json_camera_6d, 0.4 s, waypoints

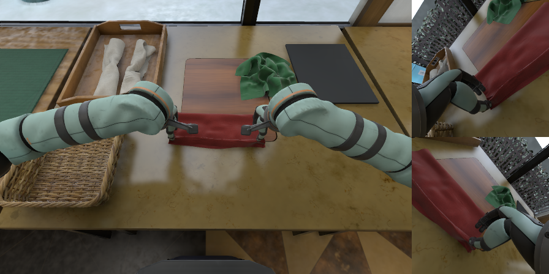R 139 -12 538, 0 62 79, 1 -79 62, 22, tips 13 22 104, 18 56 105, 4 57 106. L -88 -14 541, 0 62 78, 0 78 -62, 22, tips 12 -22 104, 18 -57 105, 4 -57 105. Base. Head 0 43. Camera 485, 0 -52 -85
{"right": {"position": [0.139, -0.012, 0.538], "rotation": [-1.000, -0.008, 0.002, 0.007, -0.787, 0.616], "gripper": 0.022, "thumb": [0.013, 0.022, 0.104], "index": [0.018, 0.056, 0.105], "middle": [0.004, 0.057, 0.106]}, "left": {"position": [-0.088, -0.014, 0.541], "rotation": [1.000, 0.006, 0.001, -0.004, 0.783, -0.622], "gripper": 0.022, "thumb": [0.012, -0.022, 0.104], "index": [0.018, -0.057, 0.105], "middle": [0.004, -0.057, 0.105]}, "base": [0.000, 0.000, 0.000], "head": [0.000, 0.752]}

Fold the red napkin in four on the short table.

{"right": {"position": [0.172, -0.044, 0.495], "rotation": [-1.000, -0.006, 0.003, 0.006, -0.835, 0.551], "gripper": 0.022, "thumb": [0.013, 0.022, 0.104], "index": [0.018, 0.056, 0.105], "middle": [0.004, 0.057, 0.106]}, "left": {"position": [-0.064, -0.055, 0.502], "rotation": [0.940, 0.295, -0.175, -0.342, 0.778, -0.527], "gripper": 0.023, "thumb": [0.012, -0.022, 0.104], "index": [0.018, -0.057, 0.105], "middle": [0.004, -0.057, 0.105]}, "base": [0.000, 0.000, 0.000], "head": [0.000, 0.751]}
